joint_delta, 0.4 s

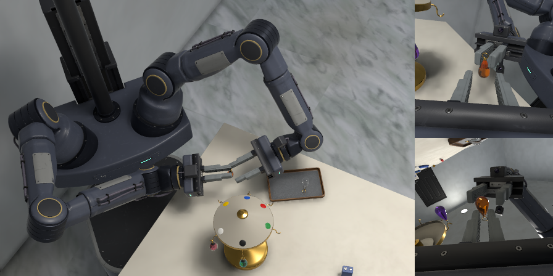R joints 3 86 45 111 -40 -48 143, 392 253 129, 36 93 9, -92 33 22, 12. L joints 40 41 -2 92 38 94 43, 389 280 105, -4 -97 -23, -98 -1 19, 36. Torso joints 471. Camera 1185 19 1424, -58 14 -81, 36 93 -10

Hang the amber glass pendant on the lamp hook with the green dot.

R500500500500500500500493 L492496503520508481499500
